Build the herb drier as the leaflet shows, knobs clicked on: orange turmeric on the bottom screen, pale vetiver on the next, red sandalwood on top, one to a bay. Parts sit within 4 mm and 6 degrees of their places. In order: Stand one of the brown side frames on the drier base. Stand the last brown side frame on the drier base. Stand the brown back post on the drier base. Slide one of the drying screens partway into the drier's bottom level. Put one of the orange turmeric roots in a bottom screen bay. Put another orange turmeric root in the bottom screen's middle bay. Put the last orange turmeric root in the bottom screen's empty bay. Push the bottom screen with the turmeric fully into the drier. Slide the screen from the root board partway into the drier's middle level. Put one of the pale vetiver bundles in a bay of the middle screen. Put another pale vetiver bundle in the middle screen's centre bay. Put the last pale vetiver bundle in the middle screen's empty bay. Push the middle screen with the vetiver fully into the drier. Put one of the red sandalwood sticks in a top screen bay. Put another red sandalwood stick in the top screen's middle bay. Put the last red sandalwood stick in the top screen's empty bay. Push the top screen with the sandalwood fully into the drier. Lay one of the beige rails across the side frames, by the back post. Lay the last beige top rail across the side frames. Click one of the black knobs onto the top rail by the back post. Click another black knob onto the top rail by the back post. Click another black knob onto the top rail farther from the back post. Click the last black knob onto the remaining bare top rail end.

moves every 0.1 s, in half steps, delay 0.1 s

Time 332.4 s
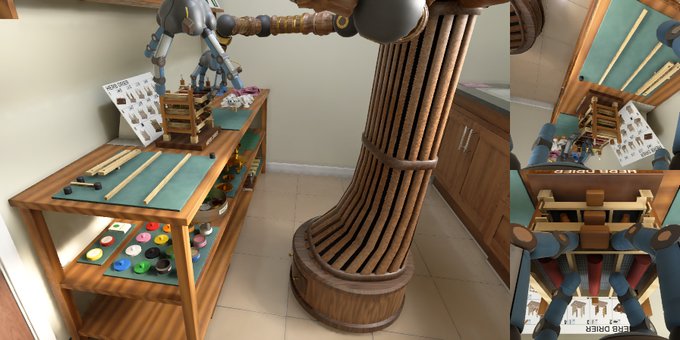C526 R448565586464593508421474444062t500460679i541500678m500541678r459500679e515501677 L463527445494597525446518418180t500600679i646500657m500401679r354500658e559492391

R475498507
R483498507
hold
hold
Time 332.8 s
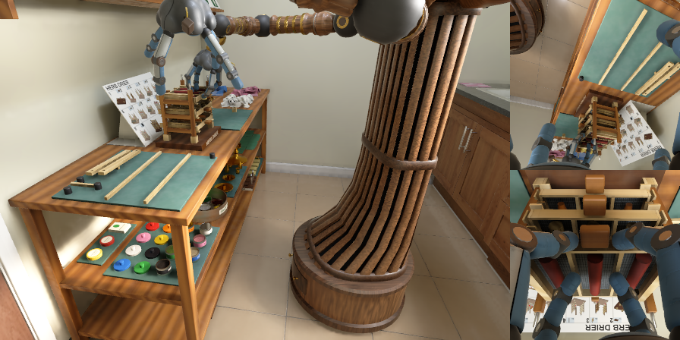C526 R443565587464593508421474444061t500460679i541500678m500541678r459500679e514500676 L463527445494597525446518418180t500600679i646500657m500401679r354500658e559492391

hold
R501500502t500493500i506500500m500507500r494500500
R499500502t500488500i511500500m500512500r488500500
Rt500483500i516500500m500517500r484500500
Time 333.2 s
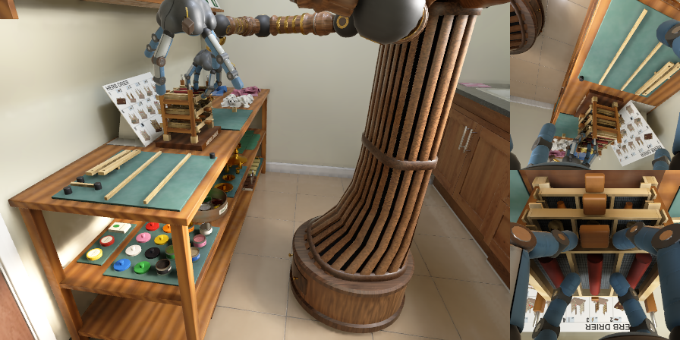C526 R442565587463593508422474444068t500456679i544500678m500543678r457500679e514501676 L463527445494597525446518418180t500600679i646500657m500401679r354500658e559492391

R505498503t500482500i518500500m500518500r482500500
R518496499t500482500i519500500m500519500r481500500
R536494496t500482500i519500500m500519500r481500500
R560492494499500498500t500483500i518500500m500518500r482500500e507496510
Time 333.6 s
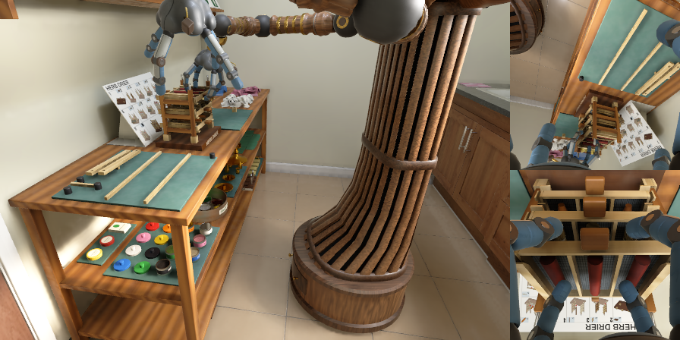C526 R445565587463593508421474444111t500434679i564500679m500564679r436500679e515501676 L463527445494597525446518418180t500600679i646500657m500401679r354500658e559492391

R582488496498500494500e510492514
R592486518498500484500i507500500e523500531
R591488543495498474500e535502542
R580486565493498469500
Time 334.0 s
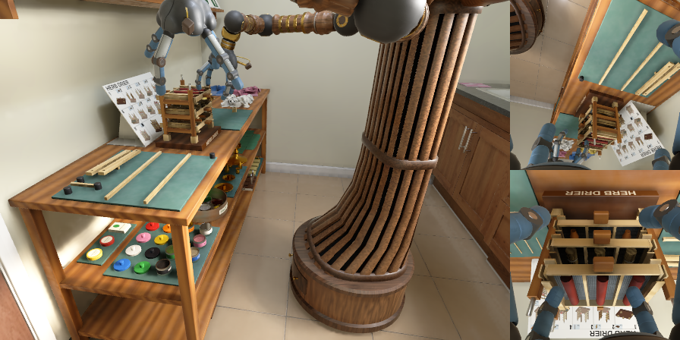C526 R462562588470595506420478444139t500420679i579500679m500579679r421500679e518500681 L463527445494597525446518418180t500600679i646500657m500401679r354500658e560491391

R571484578492496465500
R561476585493486469500
R555472586494474477500
R546468583496468487500e570492559
